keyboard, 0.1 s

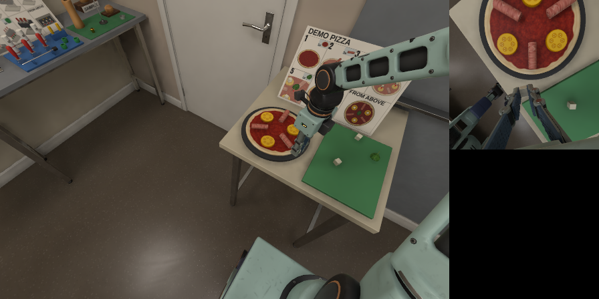R 250 576 387, -1 100 -2, 78 2 62, 17. Base. Camera 674, 0 83 55, 100 0 0

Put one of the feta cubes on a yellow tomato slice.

> a18 f2 w17 q4 x3
